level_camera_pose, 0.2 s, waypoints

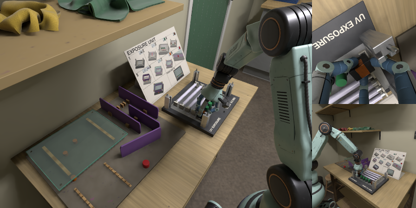R 225 634 666, -26 96 -10, -96 -25 12, 27, tips 0 -21 145, 18 11 146, -20 11 146. Base. Camera 690, 1 66 75, 100 -2 0
R556658417474596490404475512027t500500500i500500500m500500500 B500500500

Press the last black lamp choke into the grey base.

R556660417474596490404475512012t499519490i476488486m527483483
